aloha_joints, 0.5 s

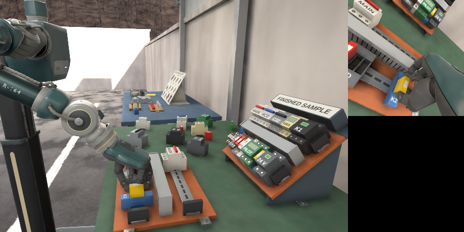R joints 43 91 -74 100 79 -21 8, 451 -445 72, 1 1 -100, 99 13 1, 17, tips 15 27 123, 16 72 125, 7 45 63, -10 43 56, -22 42 50. Torso joints 804. Base. Camera 515 -929 390, 7 96 -27, 100 -7 0
[0.742, 1.580, -1.298, 1.747, 1.378, -0.365, 0.139, 0.18, 0.015, 0.027, 0.123, 0.016, 0.072, 0.125, 0.007, 0.045, 0.063, -0.010, 0.043, 0.056, -0.022, 0.042, 0.050, 0.804, 0.000, 0.000, 0.000]

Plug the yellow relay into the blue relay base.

[0.750, 1.603, -1.286, 1.773, 1.366, -0.391, 0.173, 0.33, 0.014, 0.012, 0.124, 0.014, 0.084, 0.126, 0.007, 0.044, 0.067, -0.010, 0.041, 0.060, -0.022, 0.041, 0.053, 0.804, 0.000, 0.000, 0.000]
